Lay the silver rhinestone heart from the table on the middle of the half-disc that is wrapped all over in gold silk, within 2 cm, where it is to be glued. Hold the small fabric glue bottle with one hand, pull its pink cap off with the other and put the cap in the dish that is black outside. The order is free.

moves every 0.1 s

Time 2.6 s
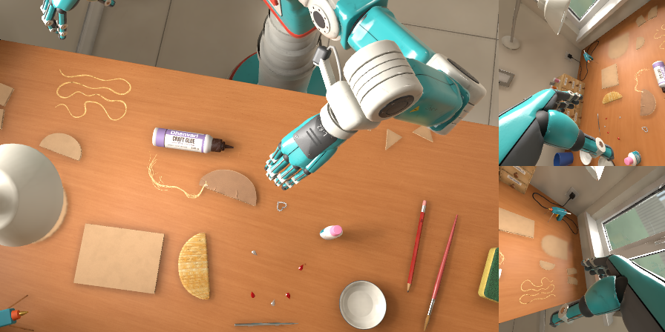C578 R450651332500600500417500444064t510492581i514569582m503570583r492570580l481569568e461639391 L518649285500600500583500556063t510508581i514431582m503430583r492430580l481431568e566653306

R501500502 L500499502
hold
Rr500493501l500499501
Ri501500500m501500500r500472496l501484505
R500499502i502500500r501461481l504464497
Rm501500500r502466465l505459479
Rm501500500r501484468l503474470
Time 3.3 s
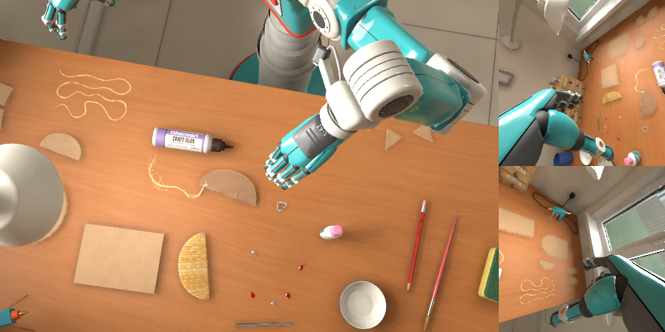C578 R449651332500600500417500444064t510492581i516569582m504570583r493530562l485533565e461639391 L518649285500600500583500556063t510508581i514431582m503430583r492430580l481431568e566653306

Rr501496482l501492476
Rl500501488
Rl500501496
Rr500500499l500500498 Lm500501500
Li499500500m500513499r500507501l500501501
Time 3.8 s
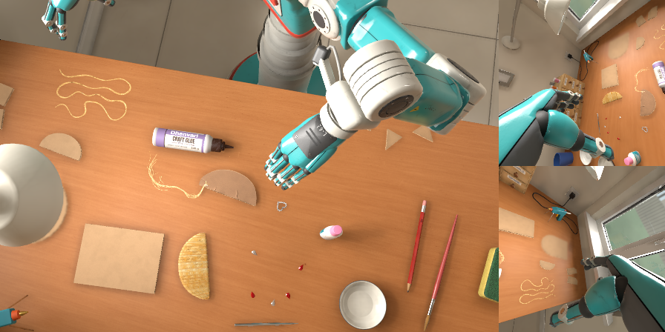C578 R449651332500600500417500444064t510492581i516569582m504570583r494526544l486526540e461639391 L518649285500600500583500556063t510508581i514431582m503431583r492430580l481431568e566653306

Lt500500499i497500499m500529490r500528496l501516505
Li497500498m501536475r501542478l504536497
Lt500500498i497500498m501527471r502534465l505541479
Lm501512479r501515471l503526470
Lr500503486l501508475
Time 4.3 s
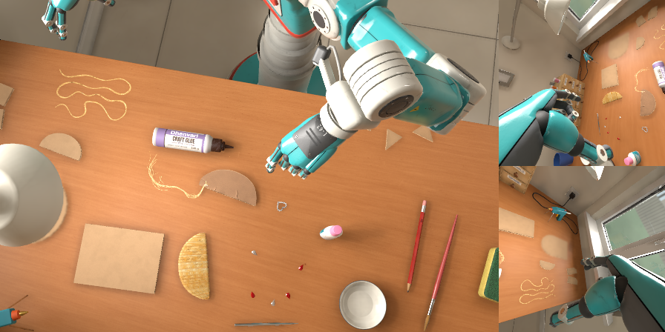C578 R449651332500600500417500444064t510492581i516569582m504570583r493526544l486525540e461639391 L518649285500600500583500556046t510507580i510431580m504471553r493473548l486475547e566653306

Lm500501495r500500497l500500490
Lr500500496l500499495
R502502501499500499500 L501506501500498500500t500494497i500509494
R504505500497499497500 L501515500500496501500t500488493i500511493
R506511497493498494500 L501529499501491501500t500489493i500510493
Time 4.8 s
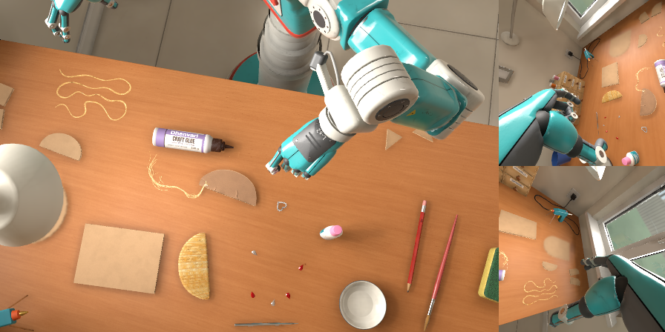C578 R451653331503600497418501443064t510492581i516569582m504570583r493526544l486525540e460640391 L518654285499600501580500560032t510499575i510441575m504471549r493474543l486474539e567656305

R509517495490498491500 L502544498502487502500t500491495i501509497
R511520494488498489500 L502553497502484503500t500494499i500504500
R512521493488497488500 L501555497501483503500t500490499i501510498m500500499
R512522493487497487500 L501555498501483502500t500496500i500503500m501500500e497554503
R512522493487497487500 L502556498502483502500t500491498i501510497m500500499e505546512
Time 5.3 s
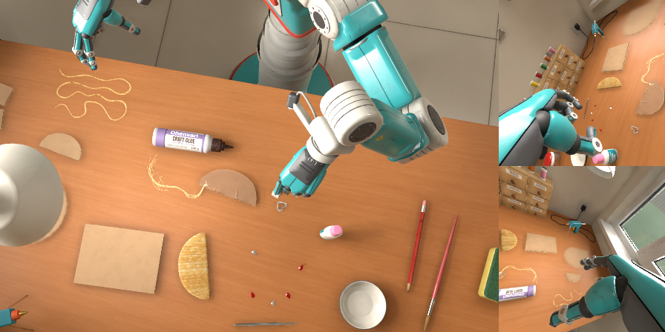C578 R457664326524594477421505439064t510492581i516569582m504570583r493526544l486525540e452648395 L518682282494600503559501581016t510488572i511451572m504471549r493474543l486474539e567683302

R513522493487497488500 L503556497502483503500t502482493i504518491m500500498r500500498l501500498e511536519
R513522493487497488500 L503556497502483503500t500498499i500504499m500499500r501500500l501500500e514532523
R513522493487497488500 L502556497502483502500t500507501i499491503m500500501r500500501
R512522492488497488500 L502556496502483502500l500500501
R512522492488497488500 L502555497501483503500i499492502
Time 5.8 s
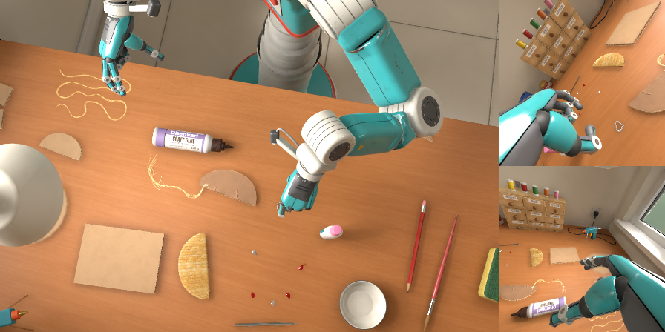C578 R464676321545579459426507433064t510492581i516569582m504570583r493526544l486525540e447659398 L519712280488599504531499595016t510487571i511451573m504471549r493474544l486474539e572701314

R512522493488497488500 L502555498501483503500
R510518495490497490500 L501546499501486502500
R507512496493498493500 L501533500501490501500
R505507498495499496500 L501518501501494501500
R502503500498500498500 L501507501500498500500
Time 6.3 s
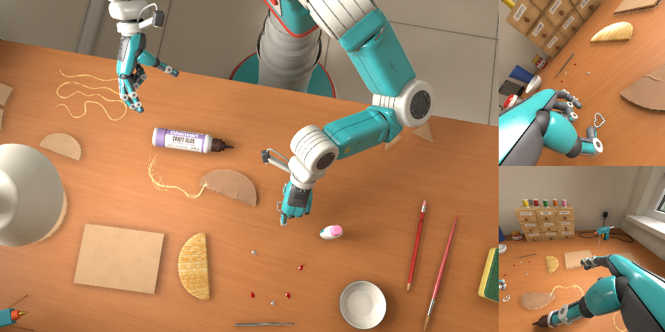C578 R468683318557565450430507429064t510492581i516569582m504570583r493526544l486525540e445669399 L520731279485599504512498599018t510488572i511450573m504471549r493474544l486474539e572710323

hold
hold
R501499502
hold
hold
L501498502
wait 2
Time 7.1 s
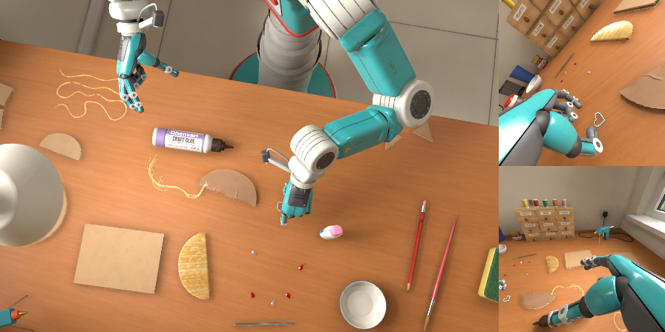C578 R468683318557566450429508429064t510492581i516569582m504570583r493526544l486525540e445670399 L520731279485599504513498599018t510488572i511450573m504471549r493474544l486474539e572710323

L500500501
L499505501
L498510501500500501500
L498512501
L498512502
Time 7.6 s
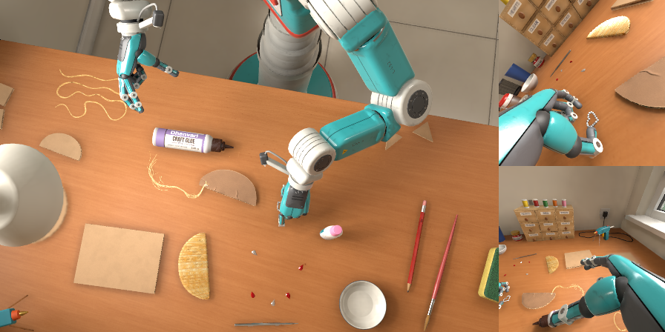C578 R468683318557566450429508429064t510492581i516569582m504570583r493526544l486525540e445670399 L519735279484599504513498599018t510488572i511450573m504471549r493474544l486474539e572711324

L499511502e499501500
L500509501
hold
Lt500500501
hold
Li499499502
hold
Lt501494501i500504501
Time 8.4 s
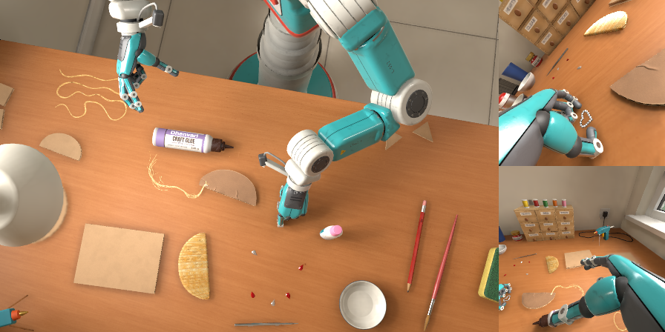C578 R468683318557565450430508429064t510492581i516569582m504570583r493526544l486525540e445670399 L518737279484599503513499599018t510489571i511450572m504471549r493474544l486474539e572711324

hold
hold
Li500504501
Li500504501
Lt499500501i500504501
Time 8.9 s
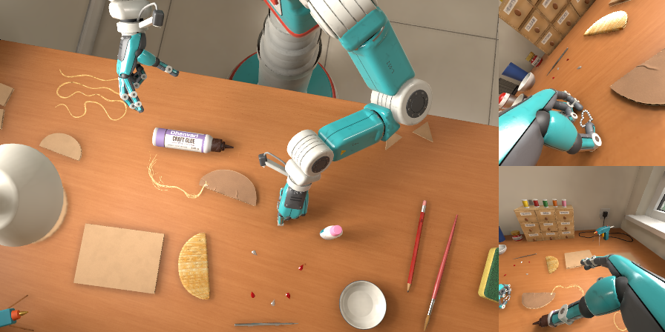C578 R468683318557565450430508429064t510492581i516569582m504570583r493526544l486525540e445670399 L519737279484599503513499599010t512484571i511455572m504471549r493474544l486474539e572711324

Lt499503501i500504501
Li500504501
Li500504501
Li500504501
Li500504501
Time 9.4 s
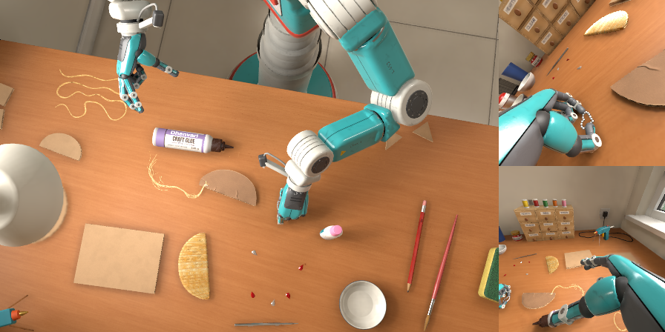C578 R468683318557566450429508429064t510492581i516569582m504570583r493526544l486525540e445670399 L518737279484599503513499599009t511485571i512460572m504472549r493474544l486474539e572711324

Li500504501
Lt500497500i500501500r500500499
Lt500493499i500503498m500500498r500500498l500500499
L501501503l500500498
L501497502i501505498m500500498r500500498
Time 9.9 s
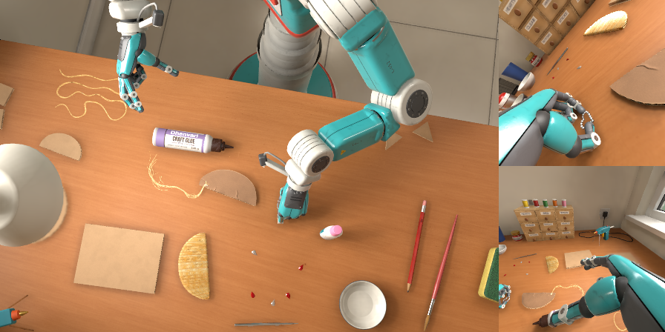C578 R468683318557565450429508429064t510492581i516569582m504570583r493526544l486525540e445670399 L519737279484599504513498599008t511483571i512460572m504471547r493474542l486474538e572711325

L500492501m500500498r500500498
L500489501500499500500m500500498l501500498
L498483499499497500500i501505498m500500498r500500498
L492477496498495500500t500497499i500503499m500500498
L481479488498493500500r500499499l500499500
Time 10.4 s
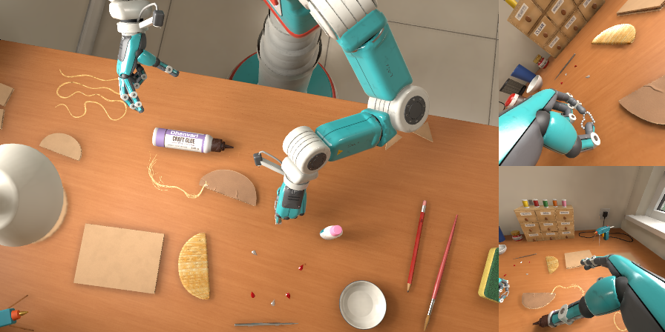C578 R468682318557566450429507429064t510492581i516569582m504570583r493526544l486525540e445670399 L516729278484599501508500600007t511483572i512460573m504471544r493474540l486474536e570710321

L468489479497491500500
L461496473497490500500m500500501
L458498471496490500500
L457499471496491500500
L457498471496491500500t501495498i501505498
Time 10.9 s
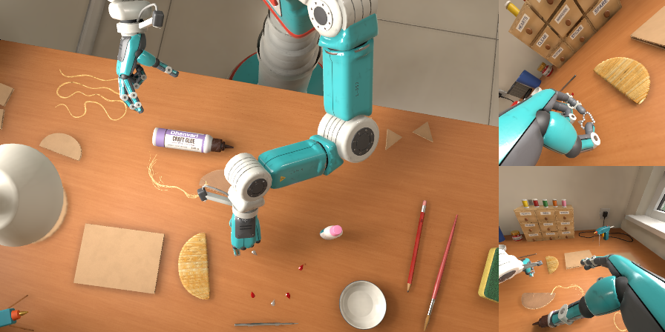C578 R468683318557566450429508430064t510492581i516569582m504570583r493526544l486525540e445670399 L495728262485599493490505599007t511483572i512460573m504472545r493473539l486473536e547709308

L457498472497491500500
L458498473497491501500t501494498i501506497m500499499
L465500478497492500500t501493498r500499499l500500499
L478504487497495500500
L489506495498497500500m500500499
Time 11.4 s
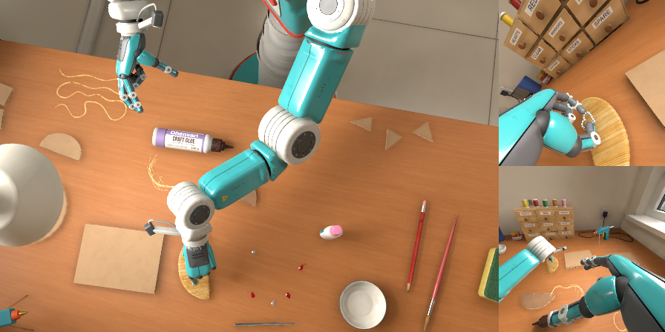C578 R468683318557566450429508430064t510492581i516569582m504570583r493526544l486525540e445670399 L478729250487598487477510597008t512483572i512460573m504471544r493472539l486473535e522702306

Lt500495498i501505498
Li501504498
Lm500500501r500501501l500500501
hold
Lt500496499
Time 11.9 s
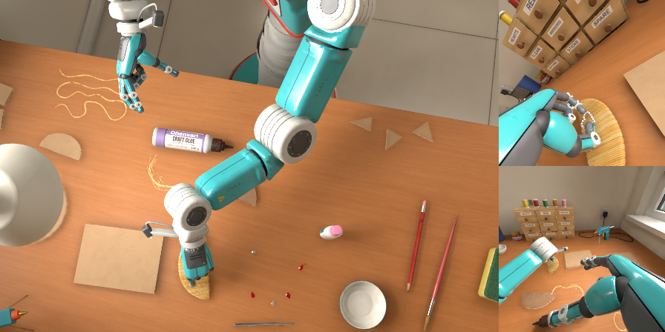C578 R468682318557566450430508429064t510492581i516569582m504570583r493526544l486525540e445670399 L477730250487598487476510596008t511483572i512460573m504471544r493473539l486473536e520702307

hold
hold
hold
hold
L502505503
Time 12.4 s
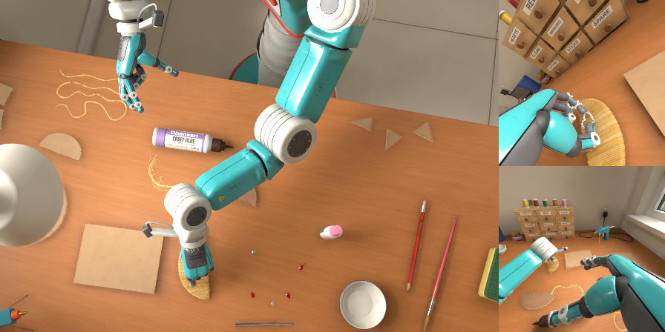C578 R468682318557566450429508429064t510492581i516569582m504570583r493526544l486525540e445670399 L477730250487598487476510596008t511483572i512460573m504471544r493473540l485473536e520702307

L502510504
L501511503
L501509503
hold
L501501502
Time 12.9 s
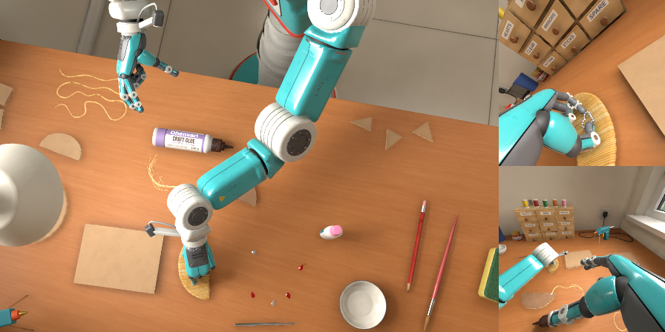C578 R468682318557566450429507429064t510492581i516569582m504570583r493526544l486525540e445670399 L477735251487598487476510597008t511483572i512460573m504471544r493473540l485473536e520703308

hold
L501500502
Lt501495499i501506498
hold
R501500501t500513501i500487501m500488500 Lt500497500i500503499
R502502500499500499500 L501499502t499500500i499500500
R503504499497499498500t500507500i500495500m500493500 Lt499502500i499497500
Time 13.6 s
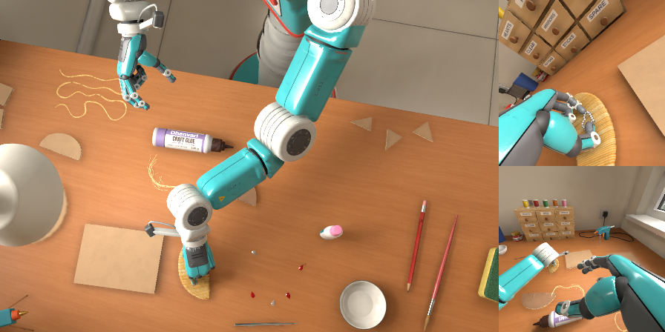C578 R468683318558564450430508429046t510503583i516558583m504560583r493526544l486525540e445670399 L477735251487598487476510597008t511483572i512460573m504471544r493473540l485473536e520703308

R505507498495499496500t500512500i499496500m500496500r500500499l501501499 L501498502t499505500i500495500
R506510498494499495500t500501500i500499500r500501500l501500500 L501493502500501500500t499508501i499490500m500500501r500500501l500500501
R508512497493498493500t501519497i499490499m500489498r500500499l500500499 L502485502500502500500t499507500i499493499m500500503r500501502l500501502
R509513496492498492500t500497500i500500499m500499500r500500501l500500501 L507477503500507499500t500501500m500500503r500500503
R509514495492498492500t500495500i500502500l500501500 L515471505500513498500t500498500i500499500m500500503l501501502
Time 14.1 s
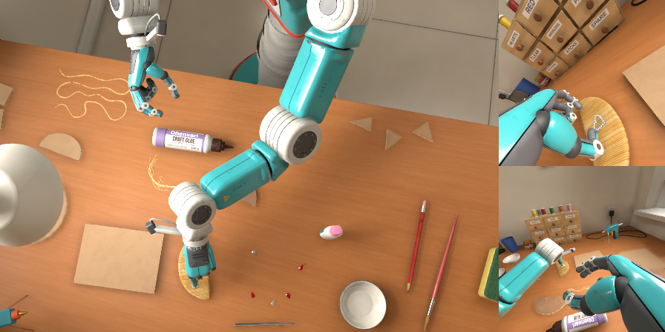C578 R472689315566551444433507426032t510512582i515554583m504554582r494526543l486526539e445678398 L479728251487598488483510598019t510490572i511451572m504471547r493473542l485474538e522703306

R509514495492498493500l500500501 L527472507501516497500r500500502
R509514495492498493500 L538477510501518497500
R509514495492498492500 L545481512501519497500m500500501l500500501e554497494
R509515496492498492500l500500499 L547483513501519497500
R508515496492499493500 L547483513501518497500
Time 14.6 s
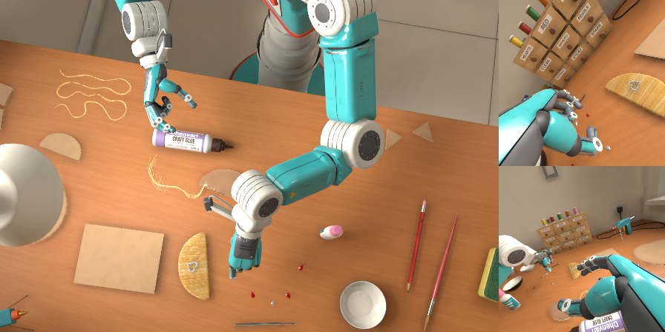C578 R476696311574533441436505423042t510505582i515557583m504557583r494526544l486526540e448690398 L500717256490599493516508598017t510488572i511450573m504471549r494474543l486475539e548702303

R508515495492499493500 L546483513501519496500
R509514495492498492500 L545483513501519496500
R509514495492498492500 L545483513501519497500e532499516
R508514495492498492500 L547483513501518497500e522508518
R508514495492498492500 L548483513501518496500
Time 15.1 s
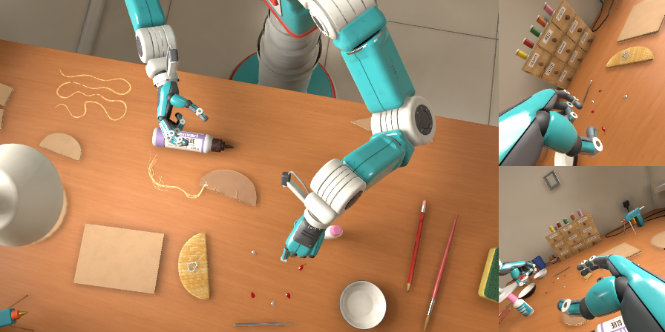C578 R480704308579513440439502420042t510505582i515557583m504557583r494526544l486526539e453701396 L524709262494600498549505587017t510488572i511450573m504471549r494474543l486475539e568700310

R508513495493498493500 L546483512501518496500
R508511496494499494500 L544485511501518497500
R506508498495499496500 L535492509501516497500
R504505499496499497500 L520502506500512497500
R502503500 L508506503500507498500
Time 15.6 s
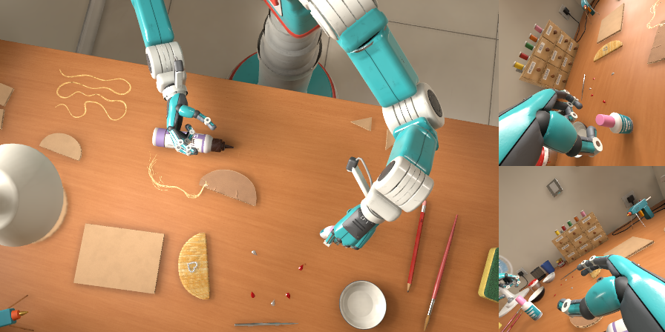C578 R483708306581500441441500419042t510505582i515557583m504557583r494526544l486526539e457705393 L541705266499600500571501570017t510488572i511450573m504471549r494474543l486475539e573701315

hold
L501500502500500500500
hold
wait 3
R501498502 L499499501
R501498503
